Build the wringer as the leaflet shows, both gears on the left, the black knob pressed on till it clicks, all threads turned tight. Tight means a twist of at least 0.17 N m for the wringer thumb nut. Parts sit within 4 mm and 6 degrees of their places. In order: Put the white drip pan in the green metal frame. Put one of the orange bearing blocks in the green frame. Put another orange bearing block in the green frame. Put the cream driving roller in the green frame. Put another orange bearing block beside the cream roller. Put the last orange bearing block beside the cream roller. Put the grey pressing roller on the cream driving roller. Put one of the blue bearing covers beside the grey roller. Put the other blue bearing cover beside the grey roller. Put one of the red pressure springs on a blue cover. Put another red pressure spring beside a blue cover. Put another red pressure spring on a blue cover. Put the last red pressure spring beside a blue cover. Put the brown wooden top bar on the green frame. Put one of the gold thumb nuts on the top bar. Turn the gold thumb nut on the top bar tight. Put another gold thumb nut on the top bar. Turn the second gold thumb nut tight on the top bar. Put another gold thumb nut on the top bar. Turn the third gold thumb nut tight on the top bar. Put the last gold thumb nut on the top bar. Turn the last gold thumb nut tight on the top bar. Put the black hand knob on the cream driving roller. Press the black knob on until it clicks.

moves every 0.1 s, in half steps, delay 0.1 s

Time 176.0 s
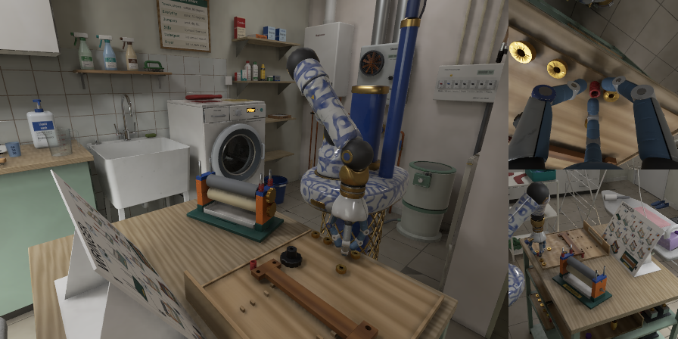C518 R560602408499600500564501423023t500483647i518511647m482511647e535486463

Rt500506500i495497499m504497500
Rm505497499
hold
Rt500502499i497498499
Rt500503498i495497499m505497498
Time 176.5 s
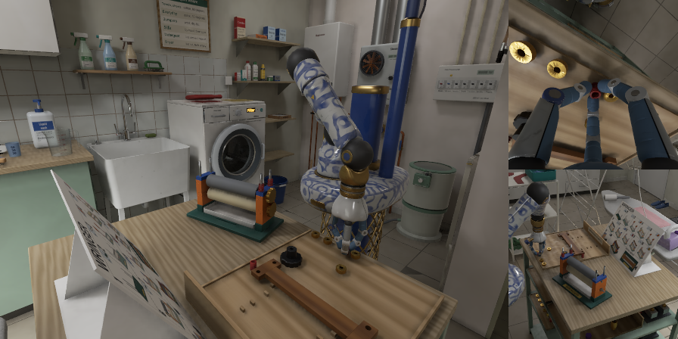C518 R560602408499600500564501423013t500489648i514508647m486508647e535486463

Rt500504497i494497498m507497498
Rt500504497i494496498
Rt500505497i493496497m507496497
Ri493496496m508496496
R499496501t500505498
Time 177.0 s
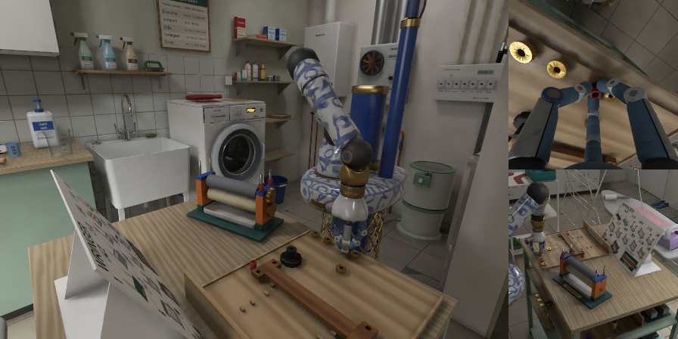C518 R560602408499600500564501423011t500490646i513507648m487508648e535486463

R493482504
R486464508e492486527
R470450518500498500500
R449444527501496501500
R433434537501494499500
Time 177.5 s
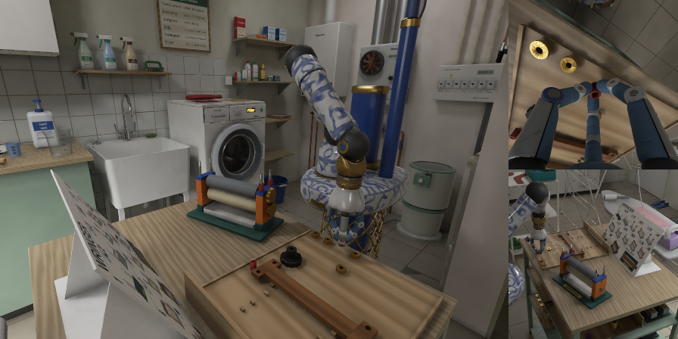C518 R555594411499600500565501424011t500490646i513507647m487508647e533481473

R421426542501494499500
R414418549500492500500
R411414549500492500500e504472591
R410414551501494501500e505480584
R409414549503494500500
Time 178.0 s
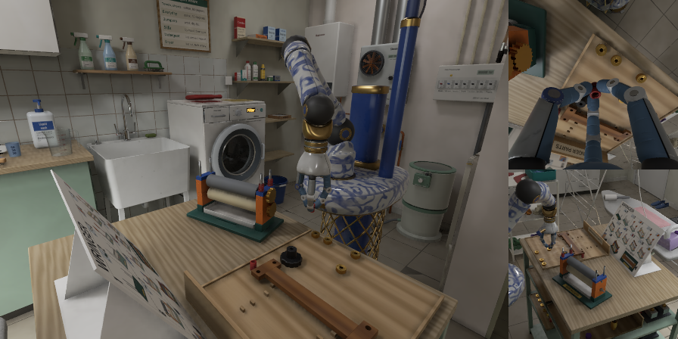C518 R533573423499600500570501428011t500490646i513507647m487508647e534473497

R409414549503492500500
R407416550500492500500
R401430553500492500500
R397448557501492501500
R388472560501492501500e470524538
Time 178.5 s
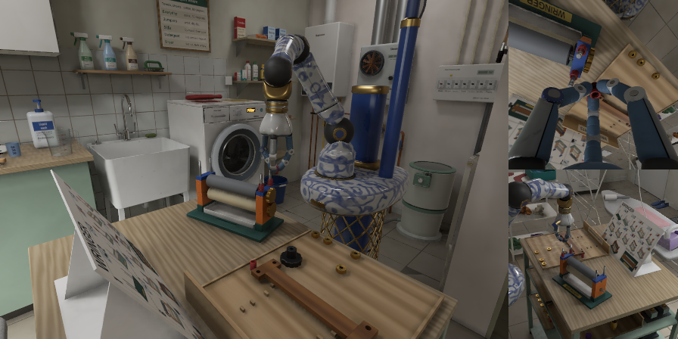C518 R508552437499600500575501433011t500490646i513507647m487508647e535472513

R383490563501492501500
R380500566500490500500
R380502566501490501500
R384504561501492501500
R390504559501492501500
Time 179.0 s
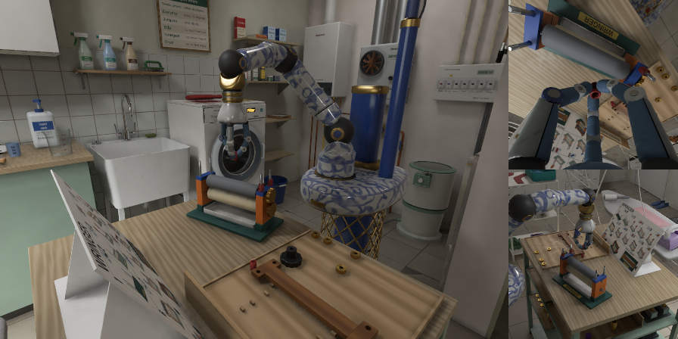C518 R478549455500600501580501440011t500490646i513507647m487508647e524481520

R404506553501492501500e460542508
R420508544501494501500
R436510534501496501500
R451512524501496501500
R473508512
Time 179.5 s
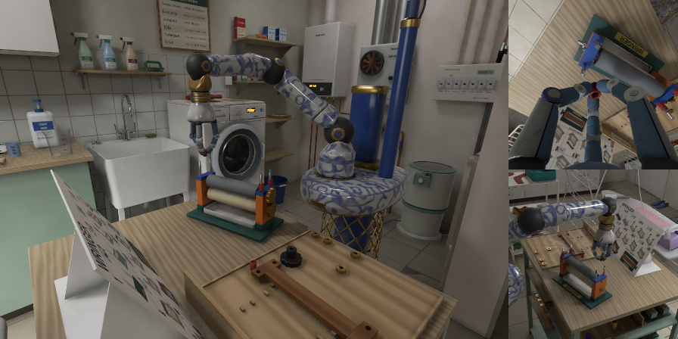C518 R456551467501600501583500445011t500490646i513507647m487508647e515490521

R490504504
hold
hold
R500500500
R500504500
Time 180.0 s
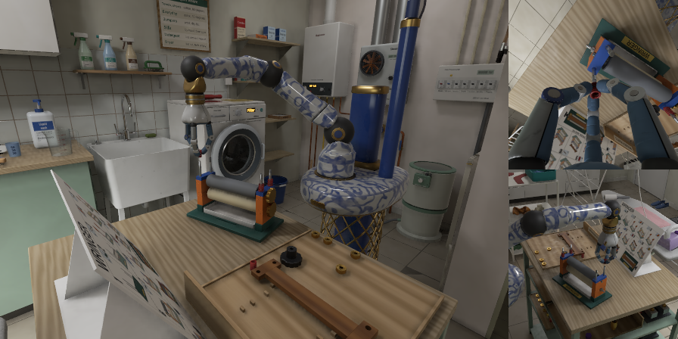C518 R454552468500600501584501445011t500490646i513507647m487508647e515491520

R499508501
R499510501
R500512500
R500512500503500500500
R500510500
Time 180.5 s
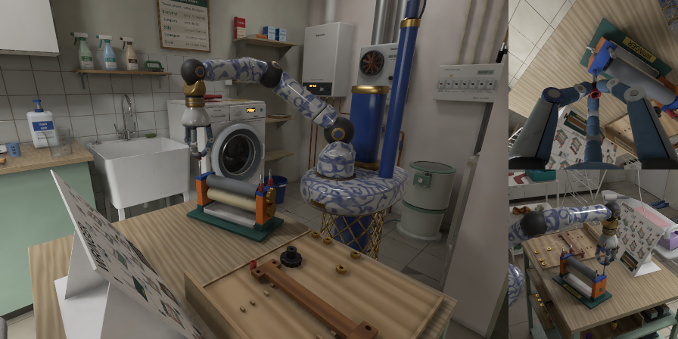C518 R453555468500600502584501445011t500490646i513507647m487508647e514492521

R500510500
R501510501
hold
R500502500
hold
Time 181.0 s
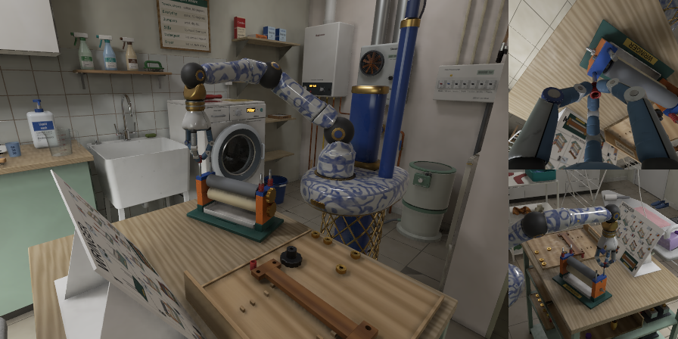C518 R454557468500600503584502445011t500490646i513507647m487508647e514492521

hold
R500516500
R500534500
R500544500
R500542500e488518511
R500534500e490516510
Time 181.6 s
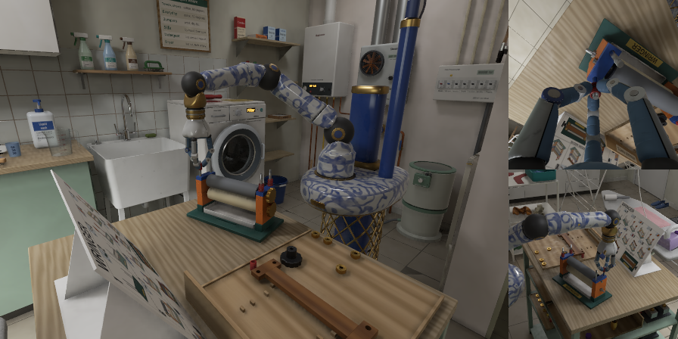C518 R454565468500600503584502445011t500490646i513507647m487508647e512495522

R500524500
R501512499
hold
R500500500
hold
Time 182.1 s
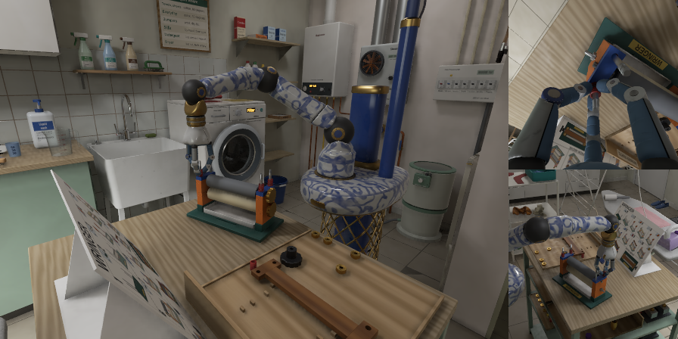C518 R453568468500600503584502445011t500490646i513507647m487508647e511496523

Rt500501500i499500499m501499499
Rt500501500i499500500m501500500
Rt500499500i501500500m499500500
Ri501500500m499500500
Rt500498500i501501500m499501500
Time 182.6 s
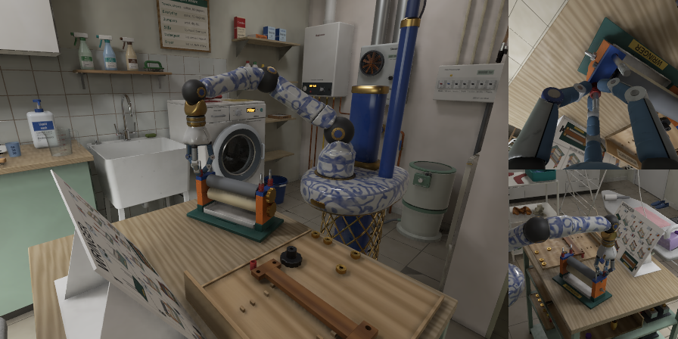C518 R454568468500600503584502445014t500488647i514507647m486508648e511496523

Rt500497500i502501500m498501500
Rt500493500i504503500m496503500
Rt500489499i507505499m493504499
Rt500491500i505504500m495503499
Ri503502500
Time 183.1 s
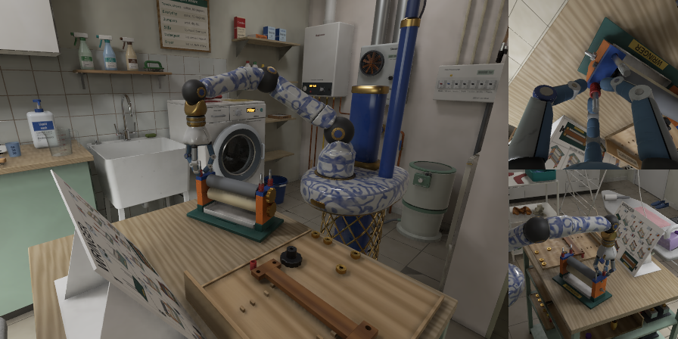C518 R453568468500600503584502445029t500478646i520511647m480512647e511496523

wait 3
R500498500
R500494500
R500482500
R501468499
R507452490500502500500
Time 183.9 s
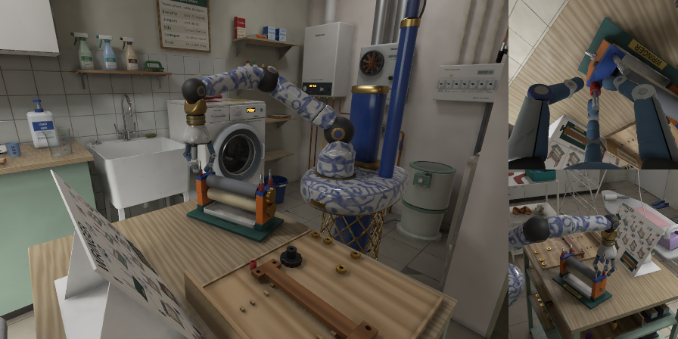C518 R453566468500600502584502445032t500477647i521512647m479512647e512495522

R513444476500504500500
R529450452500506500500
R541468430500508500500
R553504411500510500500e501494458
R559538399500510500500e492506455
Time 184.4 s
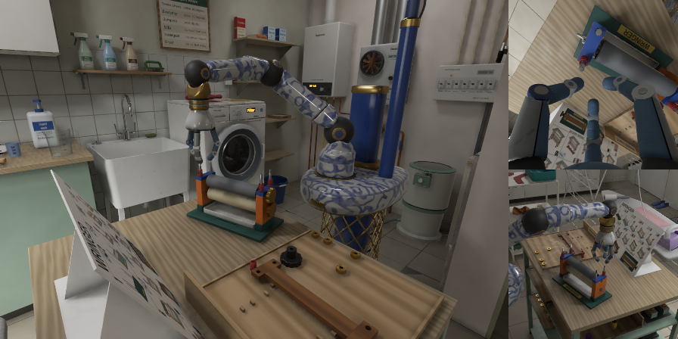C518 R461555456499600502581502441032t500476647i521512647m479512647e515490514

R560556398499510499500e490512449
R561560399497512500500e488514442
R561558399499512501500e491518436
R560556398499510501500e492522428
R560558398497510500500e492528425
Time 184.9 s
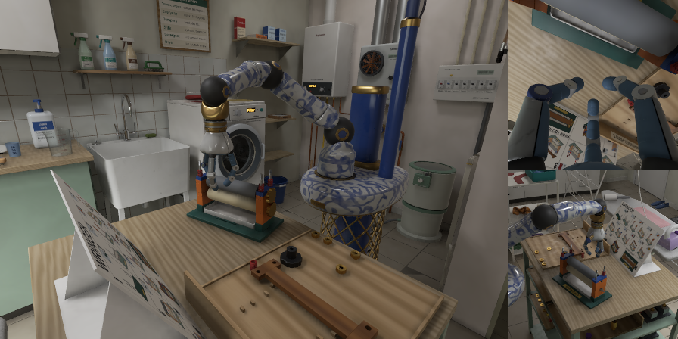C518 R476570428499600502574502433032t500476647i521512647m479512647e512494497

R560560398497512500500e496532421
R559560402500512500500e502536418
R554556409499510501500e504536421
R547550422499508501500
R538544436499506501500
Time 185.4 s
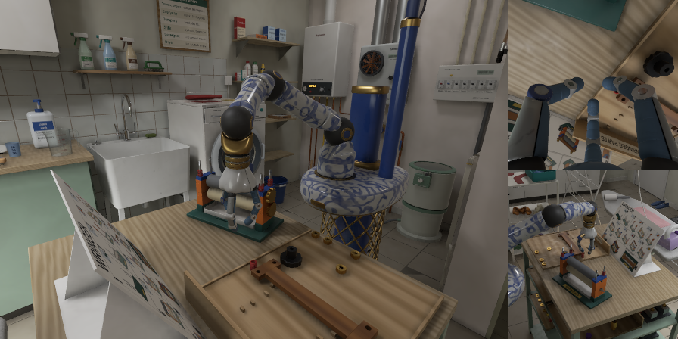C518 R492586402499600502567502426032t500476647i521512647m479512647e512504475

R529536450497506500500
R522528462
R512514480499502501500
hold
hold
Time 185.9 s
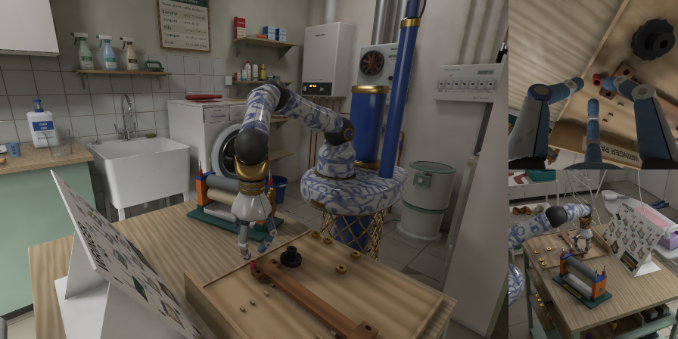C518 R497593392498600501564502423032t500476647i521512647m479512647e514508467

R500500500
Rt500506501i501501500
hold
Rt500507500
Rt500504499
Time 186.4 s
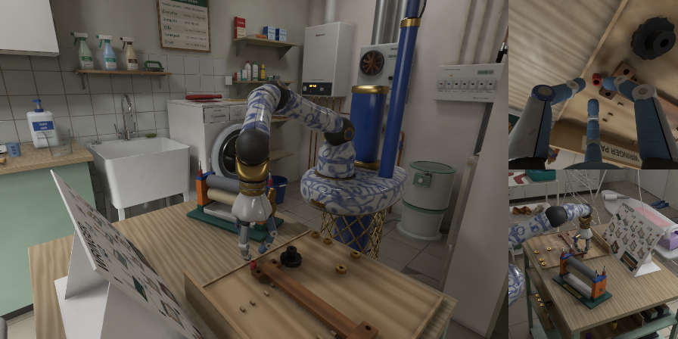C518 R497593392498600501564502423029t500481648i521512647m479512647e514508467

hold
hold
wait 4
R500512500
R500526500
R500532500499500499500
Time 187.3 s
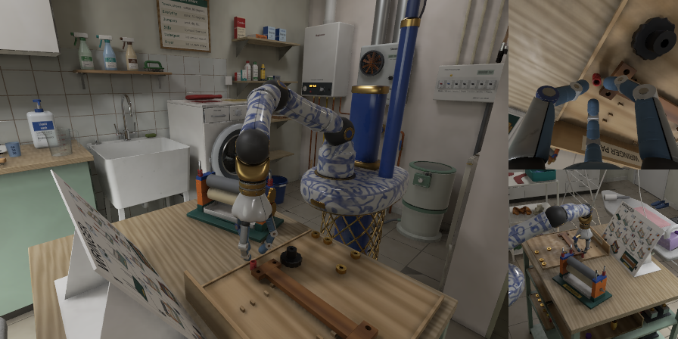C518 R497595392498600501564502423027t500484647i522512647m479512647e514509467

R500530500
R500524503
R501518501
R500508500
hold
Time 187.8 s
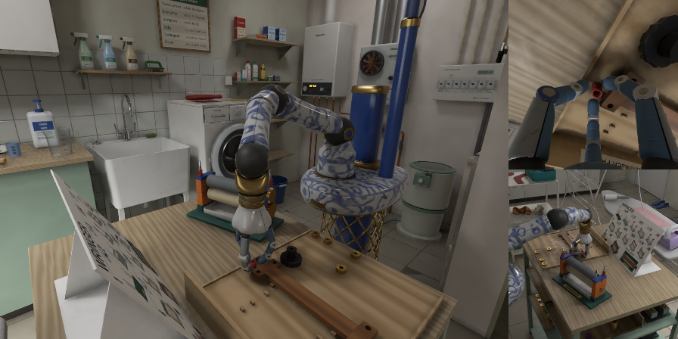C518 R498602392499600500564501423027t500484647i522512647m479512647e513512466

R500500500
hold
Rt500505500i496498501m504498501
hold
Rt500506500
Rt500506499i495497500m505497500
Ri495497499m505497499
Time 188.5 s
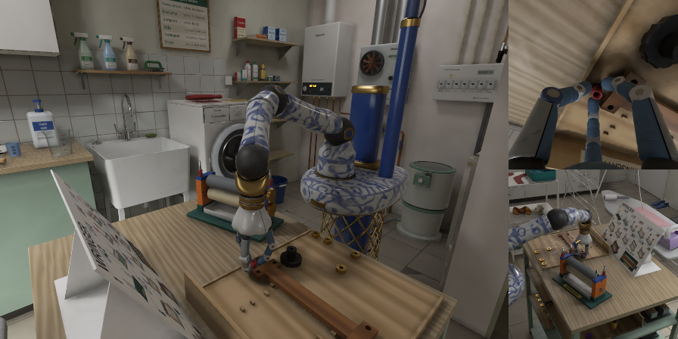C518 R497602392499600500564501423018t500490647i518511648m483510648e513512466

Ri494497499m505497499
hold
Rt500502499i494496498m506497498
Ri493495497m507496498
Rt500503498i492495496m508496496
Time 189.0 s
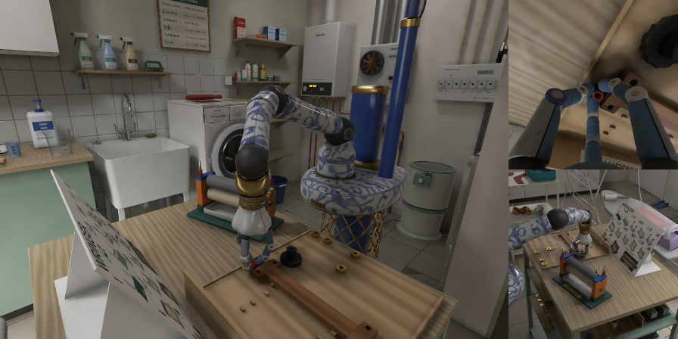C518 R497602392499600500564501423010t500493646i514508648m486507648e513512466

Ri492496496m509497496
Ri491497496m509499496
Rt500502500i491499496m510500496
R499496501
R497482506
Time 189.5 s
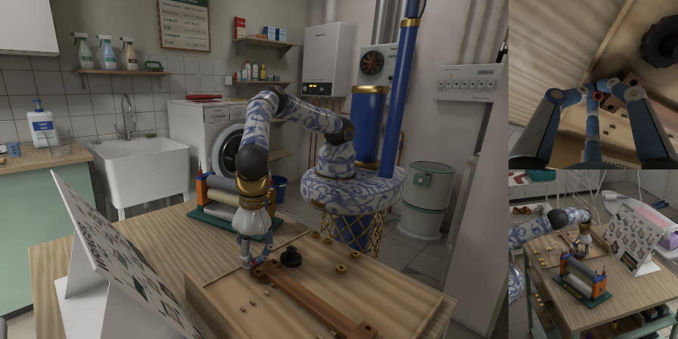C518 R497602392499600500564501423008t500494646i514507647m487507647e513512466

R494464514e497484517
R485452534501496499500
R475448555501494499500
R469440572500492500500
R464434584500492500500
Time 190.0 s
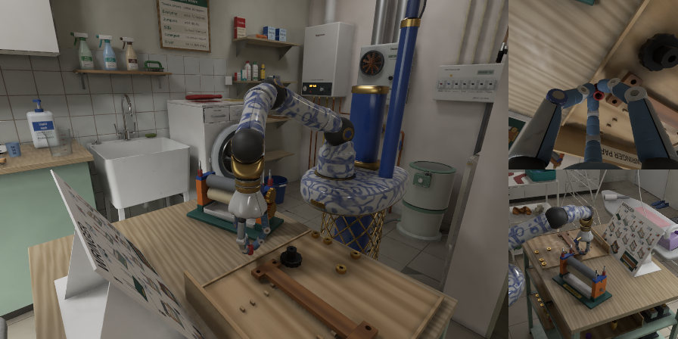C518 R494591401499600501567501425008t500494646i514507647m487507647e512503478

R459430593500492500500e500452586
R456430601501490499500e502458589
R454434605501490499500e507462588
R454436605501490499500e512464585
R453440607501490499500e517470581
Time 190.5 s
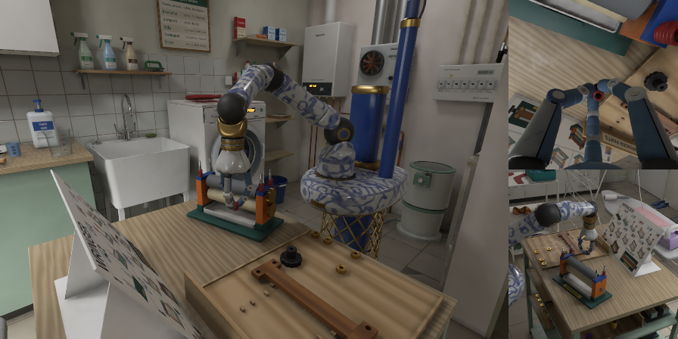C518 R483573427499600500573501431008t500494646i514507647m487507647e514491502

R451442608501490499500e520476578
R451446611501490499500e521480574
R451450611503488500500e521484568
R453452607501488501500e521490563
R456456601500490500500
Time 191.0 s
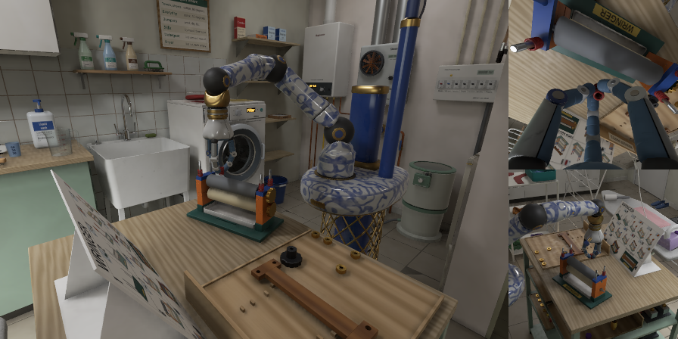C518 R470558456499600501579501439008t500494646i514507647m487507647e519486522

R461466590501492499500
R466478577501494499500
R473492562503494500500
R479500548
R488502525501498501500
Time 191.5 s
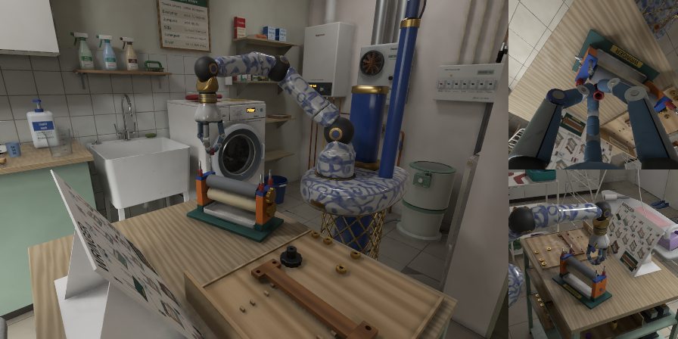C518 R461552477500600501583501445008t500494646i514507647m487507647e522486531

hold
hold
hold
R500500500
R499504501499500499500
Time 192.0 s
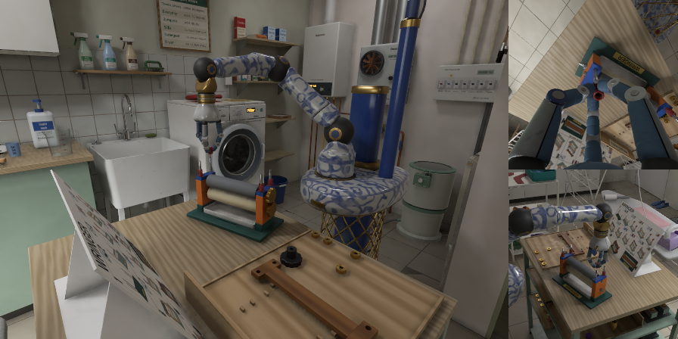C518 R460552479499600501584501445008t500494646i514507647m487507647e522486531

R497508503497500497500
R496510504497500497500
R497510503
R499510501499500499500
R500512500
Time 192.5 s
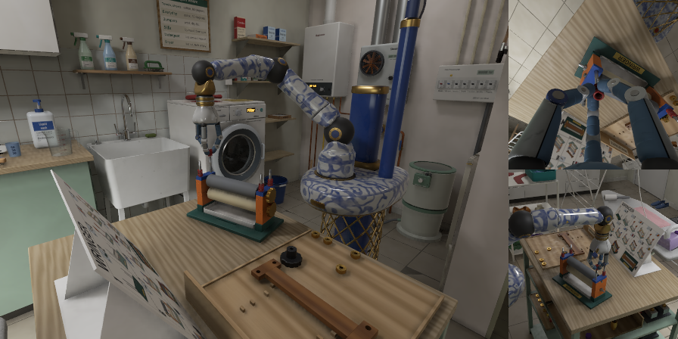C518 R460555480501600499584499445008t500494646i514507647m487507647e521488532

R500512500
R500512500
R500508500
hold
hold
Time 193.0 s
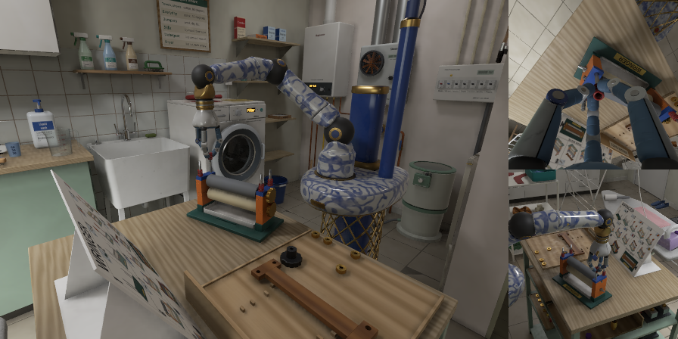C518 R460557480501600499584498445008t500494646i514507647m487507647e520489532

R500502500
R500516500e493510507
R500532500
R500542500
R501544499
R500536500
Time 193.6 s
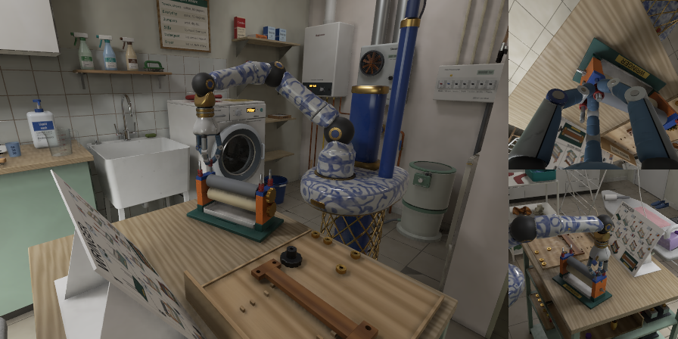C518 R460566480502600499584498445008t500494646i514507647m487507647e518492534

R500524500
R500512500
hold
R500500500
Rt500499499i497499499m501500499
hold
Rt500500499i499500500m501500500
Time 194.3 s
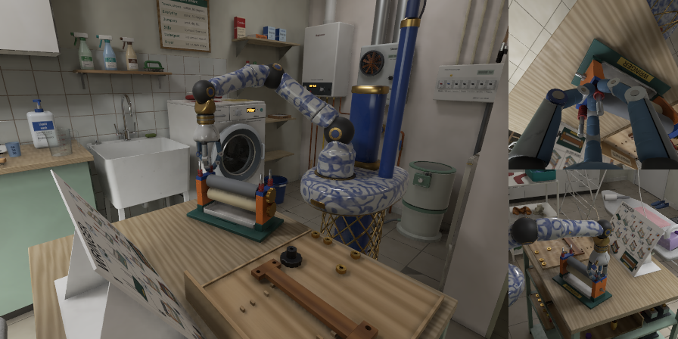C518 R460569480501600499584498445009t500494646i514507647m487507647e518492534

Rt500500501i501500500m501500500
Rt500499501i501501500m500501500
Rt500498501i502501500m499501500
Rt500497500i502502500m498502500
Rt500493500i504503500m496503500
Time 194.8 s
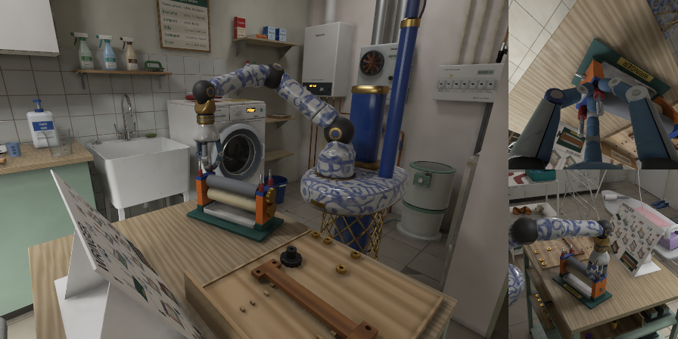C518 R460569480501600499584498445013t500492646i516508648m485508647e518492534

Rt500486500i508505499m492505499
Rt500482500i512507499m488507499
Rt500480500i514509499m485509499
Rt500481500i516510500m484509500
Rt500483500i514508500m486508500
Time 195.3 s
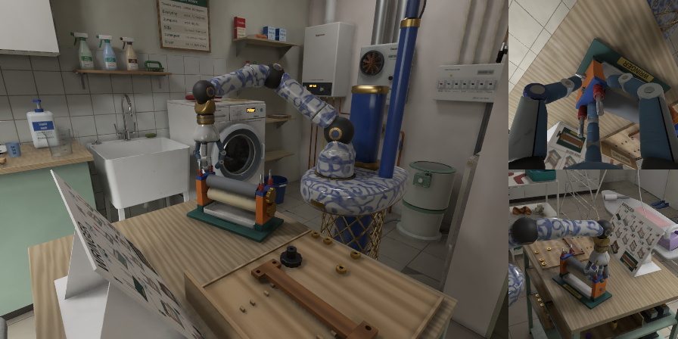C518 R460569480501600499584498445053t500467646i531518647m470517646e518492534

Ri508504500m492505500
Ri502501500m497502500
hold
R500498500
R500494500
R501484499
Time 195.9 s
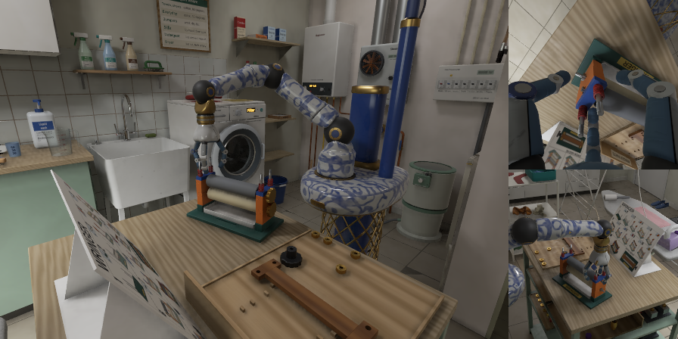C518 R460568480501600499584498445071t500456646i538522647m462522646e518492534

R503470494500502500500
R509456486500508500500
R516444473501512499500
R528440451501522499500e512474469
R537446431500530500500
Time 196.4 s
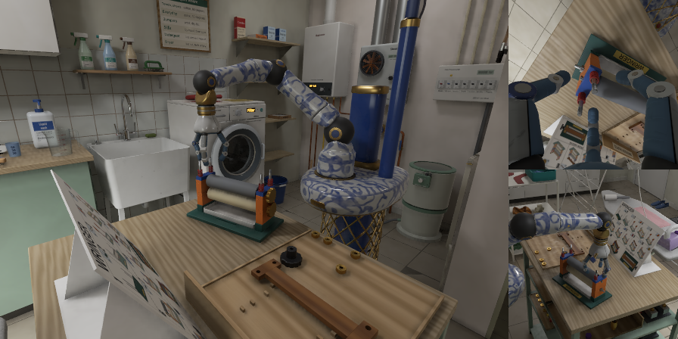C518 R462558476502600500579498439071t500456646i538522647m462522646e521487529

R550476410501540499500
R559508394501548499500
R563524387501552499500e499486432
R564528388500552500500e497492431
R563530387500552500500e497498425
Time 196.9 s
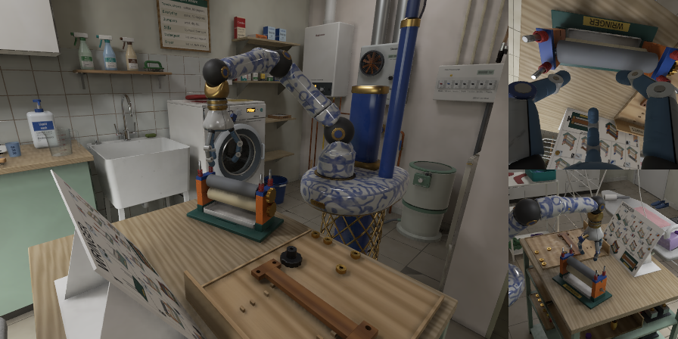C518 R476556449501600500548500412071t500456646i538522647m462522646e522482512

R563532387500552500500e497504419
R563540390500552500500e497510416
R560546392500550500500e496516415
R560550392500550500500e499522412
R559550394500550500500e503528411
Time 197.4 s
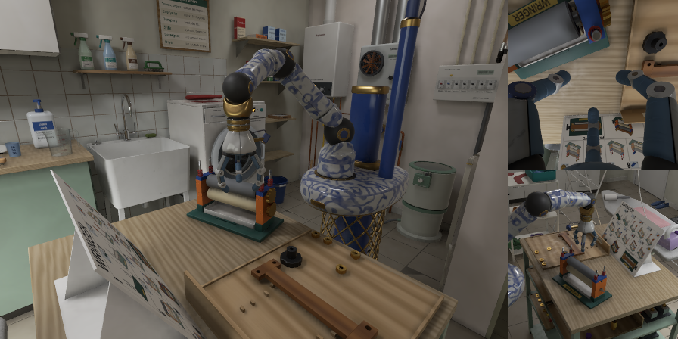C518 R493567419501600501503501400071t500456646i538522647m462522647e521485489

R560548392499548501500e509532408
R560550392499550501500e513538407
R560550395499550501500e519542404
R559550394499550501500e526550403
R559548396499548501500e532554406
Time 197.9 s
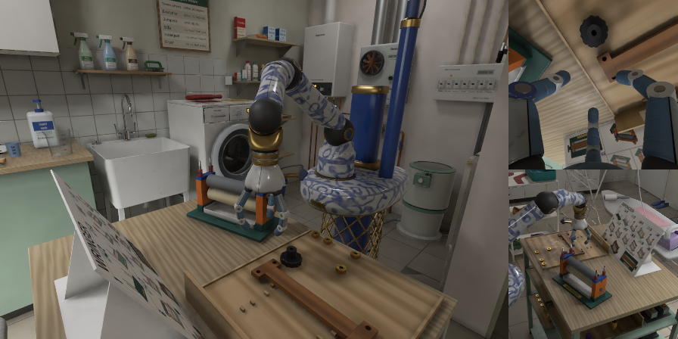C518 R509580390500600501458501409071t500456646i538522647m462522647e526496463

R554546401499546501500e536560410
R547540413499540501500
R541534427499534501500
R531526443499526501500
R522520459499520501500
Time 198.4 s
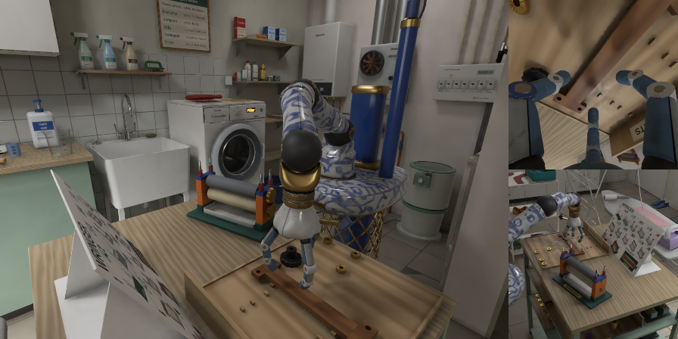C518 R522591366500600501428500431071t500456646i538522647m462522647e536512442

R512512478
hold
hold
hold
hold
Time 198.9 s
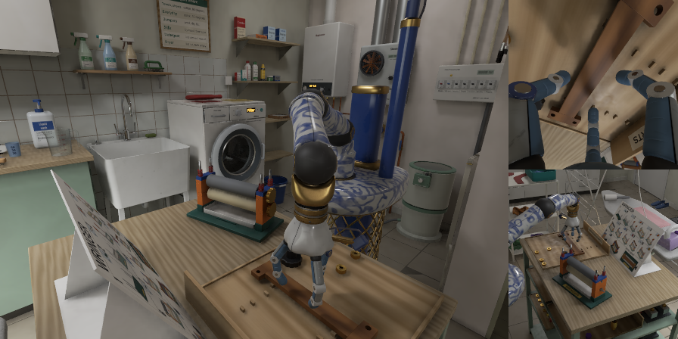C518 R524593362499600501424500436071t500456646i538522647m462522647e538514440

hold
R499512499
R499526499
R499532499
R500530500499502499500
R500524500
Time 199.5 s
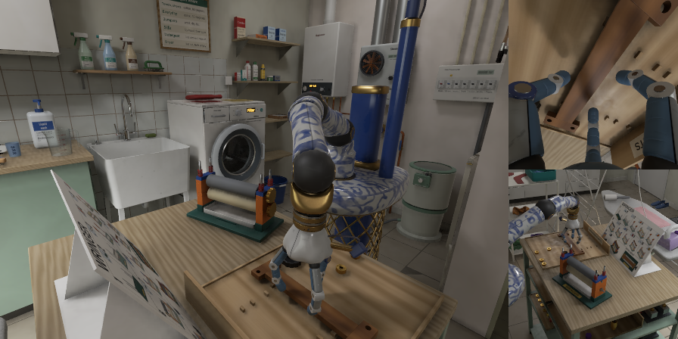C518 R524599362499600500423500436071t500456646i538522647m462522647e537517439

R500518500500500500500
hold
hold
hold
R500500500t500517500i484491500m516491500
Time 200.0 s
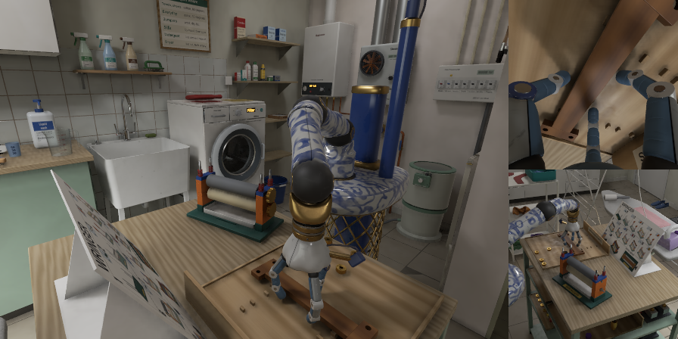C518 R524602362499600500423500436071t500456646i538522647m462522647e537518439

Ri487493502m512493503
Ri487493502m513493502
Rt500509500i487492501m513492501
Rt500513498i487490500m513490500
Rt500517496i487487498m513487498
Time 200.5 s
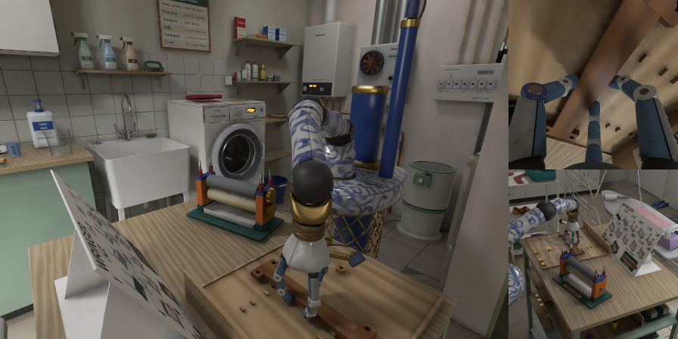C518 R524602362499600500423500436041t500469648i522516650m478516650e537518439

Rt500521494i488486497m512486497
Rt500524491i491486497m509486497
Rt500528488i493487497m507487497
Rt500530484i495487497m505487497
hold
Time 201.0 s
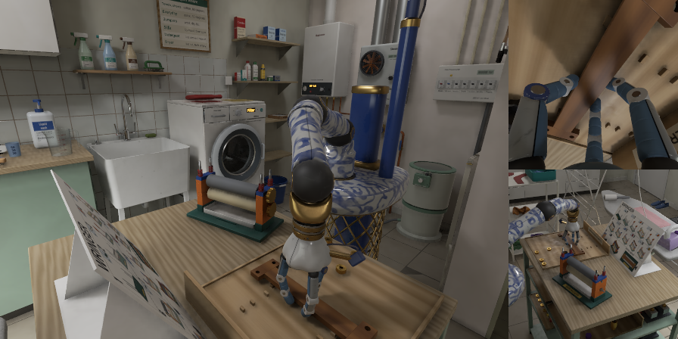C518 R524602362499600500423500436038t500471648i520517652m480516652e537518439

hold
R497486506
R494468514
R485456534500496500500
R476450553500494500500
